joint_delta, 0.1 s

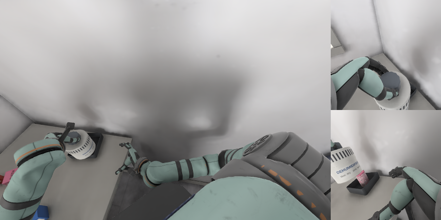R joints 11 28 -62 110 122 55 -48, 375 3 884, 43 80 -42, 88 -47 0, 81, tips 12 -23 96, 18 101 96, 4 102 97. L joints 29 24 -32 124 41 -122 141, 475 116 1023, 39 -41 -82, -72 -69 0, 39, tips 12 -13 105, 17 -65 105, 4 -65 105. Torso joints 333. Base. Camera 83 -44 1461, 55 -38 -75, -54 -84 2

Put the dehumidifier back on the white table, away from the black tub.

R499501500501499500500500t500500500i500501499m500500501 L535545522429502590463485t503468490i500521495m500512497 B500500500
